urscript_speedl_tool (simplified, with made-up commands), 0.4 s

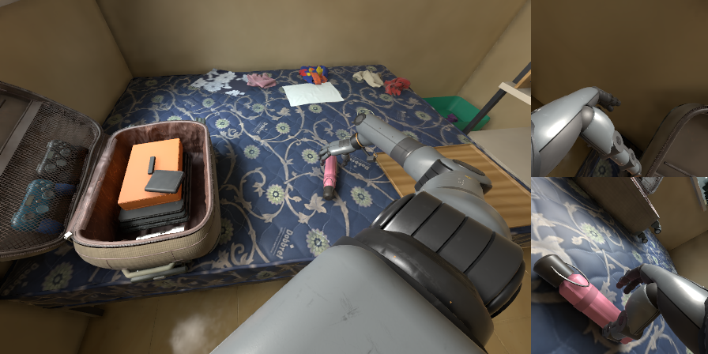R 291 641 619, 5 99 16, -97 1 23, 71, tips 17 4 123, 28 90 125, 6 91 125, -17 91 121. L -680 389 31, -45 41 79, 70 -39 60, 96, tips 17 13 122, 29 -106 123, 6 -107 125, -18 -107 121. Base. Head -38 50. Camera 723, 0 76 64, 100 0 0

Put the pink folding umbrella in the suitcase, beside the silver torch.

right: speedl(in_tool([0.022, -0.001, 0.086, 0.00, 0.00, -0.01]), a=5)
right: rq_move(62)
right: set_thumb([0.000, 0.000, 0.000])
right: set_index([0.000, 0.000, 0.000])
right: set_middle([0.000, 0.000, 0.000])
right: set_ring([0.000, 0.000, 0.000])
left: speedl(in_tool([0.000, 0.000, 0.000, 0.00, 0.00, 0.00]), a=5)
left: rq_move(0)
left: set_thumb([0.000, 0.000, 0.000])
left: set_index([0.000, 0.000, 0.000])
left: set_middle([0.000, 0.000, 0.000])
left: set_ring([0.000, 0.000, 0.000])
set_base([0.000, 0.000, 0.000])
set_head([0.00, 0.00])
